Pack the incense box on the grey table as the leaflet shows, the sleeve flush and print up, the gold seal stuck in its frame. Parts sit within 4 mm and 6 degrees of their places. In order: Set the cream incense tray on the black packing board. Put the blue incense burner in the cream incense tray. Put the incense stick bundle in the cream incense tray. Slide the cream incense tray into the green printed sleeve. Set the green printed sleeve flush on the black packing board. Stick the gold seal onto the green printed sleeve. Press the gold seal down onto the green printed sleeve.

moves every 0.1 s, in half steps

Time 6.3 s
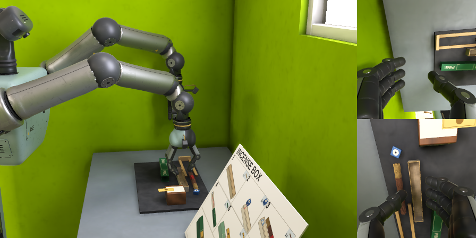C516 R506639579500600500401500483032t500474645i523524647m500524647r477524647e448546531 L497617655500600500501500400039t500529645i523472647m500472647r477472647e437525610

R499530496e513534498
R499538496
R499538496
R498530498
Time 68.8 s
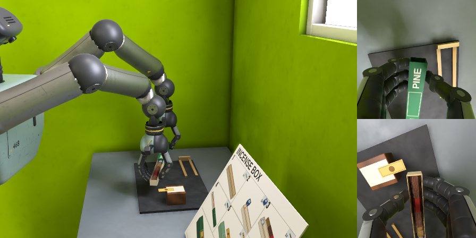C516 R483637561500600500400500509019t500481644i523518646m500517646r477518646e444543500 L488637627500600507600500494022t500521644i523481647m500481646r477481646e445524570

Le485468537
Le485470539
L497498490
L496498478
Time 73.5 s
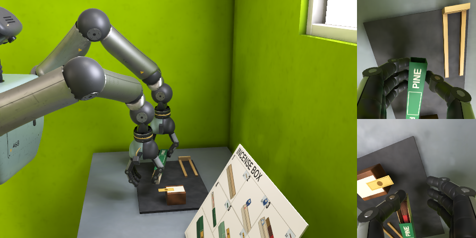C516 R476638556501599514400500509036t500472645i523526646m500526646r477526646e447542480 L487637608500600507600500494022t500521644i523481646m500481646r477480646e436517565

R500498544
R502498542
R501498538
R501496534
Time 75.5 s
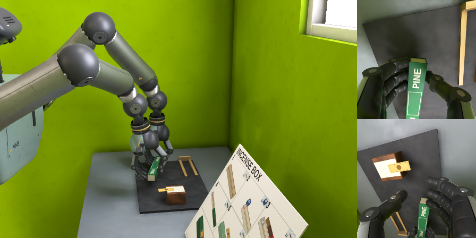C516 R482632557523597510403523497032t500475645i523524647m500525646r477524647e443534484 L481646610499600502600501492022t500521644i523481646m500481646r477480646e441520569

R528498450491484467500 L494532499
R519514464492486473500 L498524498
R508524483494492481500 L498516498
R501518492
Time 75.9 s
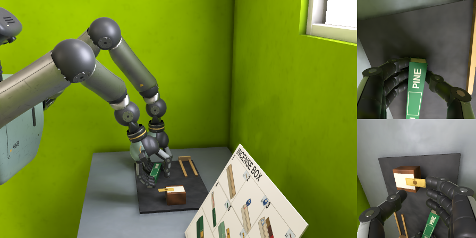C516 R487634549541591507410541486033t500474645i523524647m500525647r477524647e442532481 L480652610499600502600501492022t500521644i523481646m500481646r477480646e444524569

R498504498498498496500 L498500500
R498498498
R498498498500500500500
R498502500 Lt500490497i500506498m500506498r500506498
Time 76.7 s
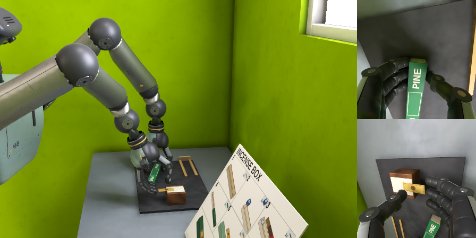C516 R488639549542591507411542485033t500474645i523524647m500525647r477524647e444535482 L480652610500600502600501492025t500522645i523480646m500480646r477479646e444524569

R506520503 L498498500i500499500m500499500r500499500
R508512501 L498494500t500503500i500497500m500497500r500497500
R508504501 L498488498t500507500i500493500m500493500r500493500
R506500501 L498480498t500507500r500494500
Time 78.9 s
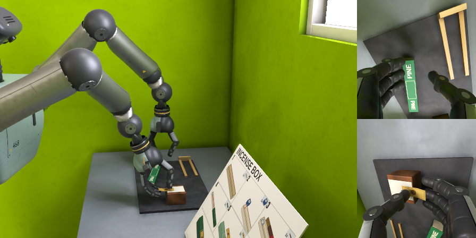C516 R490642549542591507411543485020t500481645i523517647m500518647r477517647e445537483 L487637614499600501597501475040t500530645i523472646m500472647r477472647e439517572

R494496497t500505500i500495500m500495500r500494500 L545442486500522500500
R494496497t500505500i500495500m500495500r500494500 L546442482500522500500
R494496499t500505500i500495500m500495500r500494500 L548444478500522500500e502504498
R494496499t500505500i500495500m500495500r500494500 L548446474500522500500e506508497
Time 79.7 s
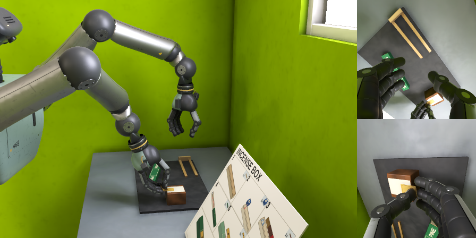C516 R489641549542591507411542485000t500491645i523506647m500508647r477505647e445536483 L509614604499600501583501444040t500530645i523472646m500472647r477472647e440518571

R500494498t500504498i500498499m500498499r500496499 L543456462498522500500e523522508
R504488498t500507496i500497498m500496498r500495498 L540462459498522500500e525526510
R508482501t500508496i500496498m500495498 L534468459498520500500e523524512
R510480501t500507497i500497499 L528476460498520498500
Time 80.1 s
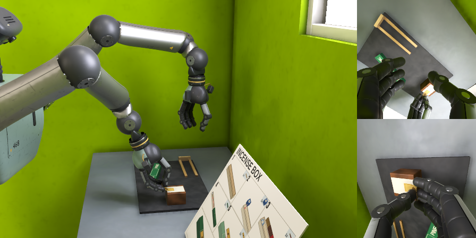C516 R490639549542591507411543485000t500493644i523503645m500508647r477500645e444535483 L518606595500600500572501431040t500530645i523472646m500472647r477472647e444522572

R510480501 L517488461500518498500
R512480501t500505498m500494498 L509498463500516500500
R512480501 L504510476498510500500
R512480501 L501518492
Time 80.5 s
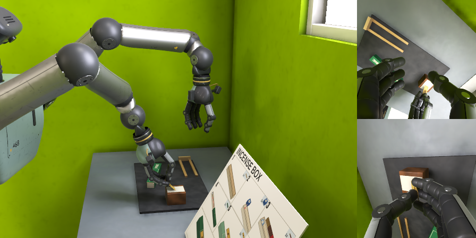C516 R492636550542591507411543485000t500494644i523501645m500508647r477500645e444534482 L521605589500600500564500423040t500530645i523472646m500472647r477472647e445524572

R510478501 L496514500500500500500
R510476501r500499500
R506472501e492488503
R502468498500498500500e490484499
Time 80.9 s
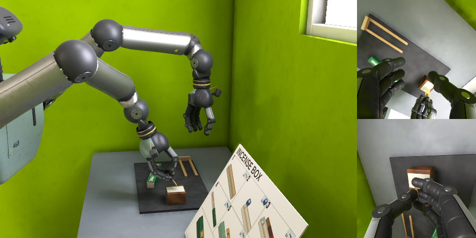C516 R495630550542591507411542485000t500494644i523501645m500508647r477499645e442532482 L521607588500600500564500423040t500530645i523472646m500472647r477472647e446525571

R500472496498486502500m500493497e493486487
R497480494497474506500e496492480
R495486492497468506500
R493488489497466506500
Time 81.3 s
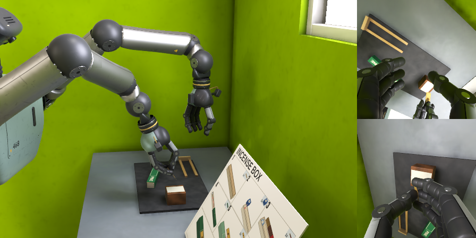C516 R495626549538592512413539470000t500494644i523501645m500508647r477499645e440529478 L521607588500600500564500423040t500530645i523472646m500472647r477472647e446525571

R489488489497468506500
R487490489498468504500
R487492487498466504500
R487492487500466504500
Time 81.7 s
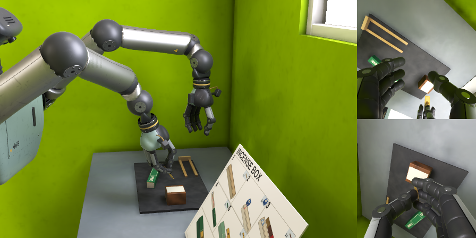C516 R493624547531593518423536448000t500494644i523501645m500508647r477499645e439527472 L521607588500600500564500423040t500530645i523472646m500472647r477472647e446525571

R487494487500466502500
R487494485500468502500
R487496487500468502500
R487498487502466502500
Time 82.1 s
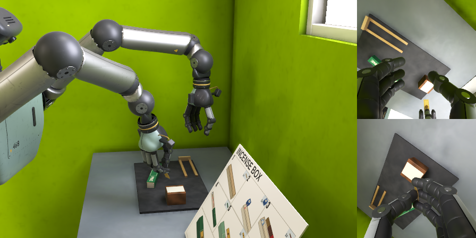C516 R490623545524594525438534430000t500494644i523501645m500508647r477499645e438527465 L521607588500600500564500423040t500530645i523472646m500472647r477472647e446525571

R487500487504466500500e498500474
R489502487504468500500
R489504489502468500500
R491508493504468498500
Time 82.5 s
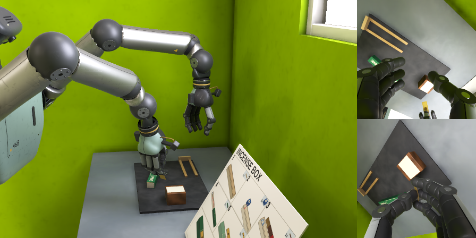C516 R488624542516593532457536417000t500494644i523501645m500508647r477499645e438527460 L521607588500600500564500423040t500530645i523472646m500472647r477472647e446525571

R494514495504474498500
R496518498502484500500
R498512500500492500500t500504499m500492497
L498498500
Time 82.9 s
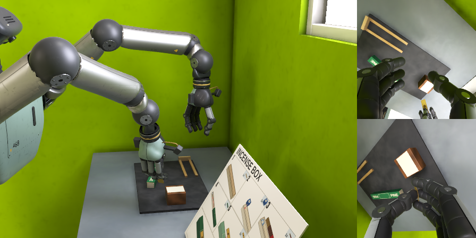C516 R487627542512593535469537412000t500494644i523501645m500508647r477499645e439529458 L521607588500600500564500423040t500530645i523472646m500472647r477472647e446525571

hold
Rt500505498i500499500
R498498498r500499500 B500501501
B499506510
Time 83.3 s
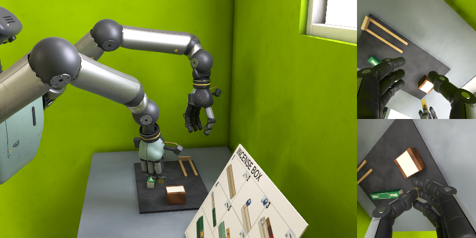C516 R487627542512593535469537412000t500494644i523501645m500508647r477499645e439529458 L521607588500600500564500423040t500530645i523472646m500472647r477472647e446525571

B498515527
B497524544
Rm500491497 B497531555
B496533558
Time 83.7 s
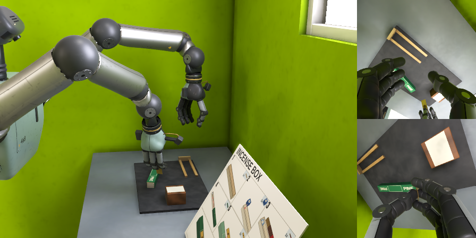C516 R485627567508593537480537409000t500494644i523500645m500508647r477498645e447529478 L513607617500600500573500431040t500530645i523472646m500472647r477472647e440525591

B496531554
Ri500499500 B497524543
R497496491502500499500 B498513525
hold
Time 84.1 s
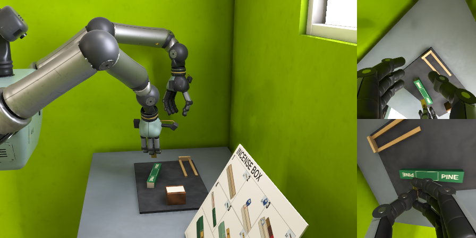C516 R479627595503593537492537407000t500494644i523500645m500507647r477498645e453529500 L500607649500600499581499441040t500530645i523472646m500472647r477472647e432525612

Rm500491496
hold
hold
hold
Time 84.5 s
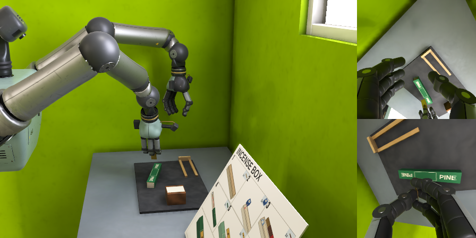C516 R479627593503593538492538408000t500494644i523500645m500507647r477498645e453529500 L501607647500600500581500441040t500530645i523472646m500472647r477472647e432525612

hold
hold
hold
hold
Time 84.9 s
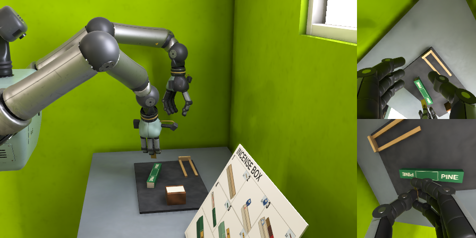C516 R479627594503593538492538408000t500494644i523500645m500507647r477498645e453529500 L501607647500600500581500441040t500530645i523472646m500472647r477472647e432525612

hold
R500518500
R502538501
R504546501
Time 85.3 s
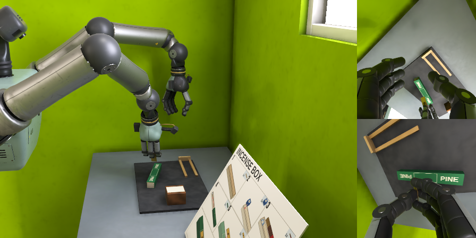C516 R480631594503593537492538408000t500494644i523500645m500507647r477498645e454531501 L501607647500600500581500441040t500530645i523472646m500472647r477472647e432525612

R504542501500498500500
R500532500496498501500
R499520497492500499500
R499514497489500500500
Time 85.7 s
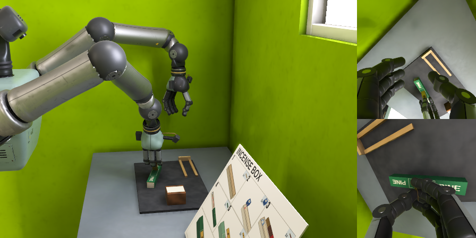C516 R480639594503594535493535407000t500494644i523500645m500507647r477498645e456535504 L501607647500600500581500441040t500530645i523472646m500472647r477472647e432525612

R497512497489500500500
R499506497492500499500
hold
hold
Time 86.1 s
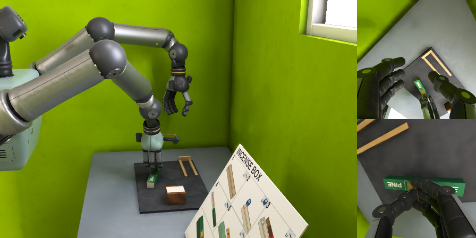C516 R480641594502596529493529405000t500494644i523500645m500507647r477498645e456535509 L501607647500600500581500441040t500530645i523472646m500472647r477472647e432525612

hold
R498500499
R496502501496500501500
R496506501487500502500
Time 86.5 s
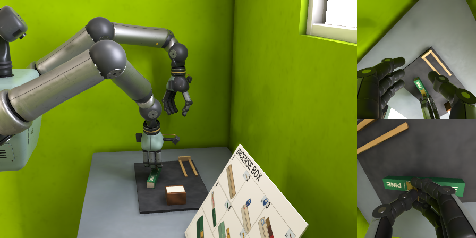C516 R480641594502596528493528404000t500494644i523500645m500507647r477498645e456535510 L501607647500600500581500441040t500530645i523472646m500472647r477472647e432525612

R498506499483500500500
R498504499485500501500
R500504500487502502500
R500506500481502500500
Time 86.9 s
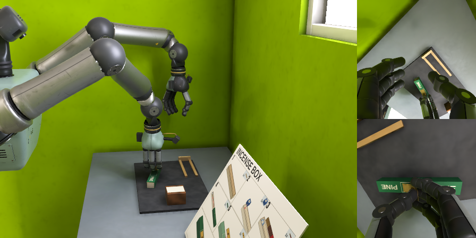C516 R480643594501599516492516402000t500494644i523500645m500507647r477498645e454535518 L501607647500600500581500441040t500530645i523472646m500472647r477472647e432525612

R499506502474500502500
R499504504472498501500
R499506504472500501500e480526576
R499506502474500502500e483536574
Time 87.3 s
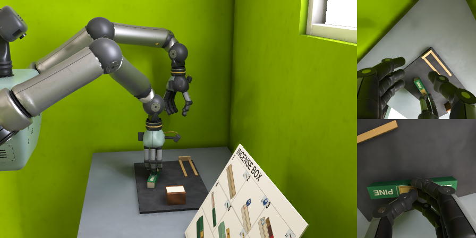C516 R480644594500600496492496400000t500494644i523499645m500507647r477498645e449537534 L501607647500600500581500441040t500530645i523472646m500472647r477472647e432525612

R497506503476500502500e479538573
R497504501485500501500
R496504499494500500500t500504499m500490495e500522519
hold
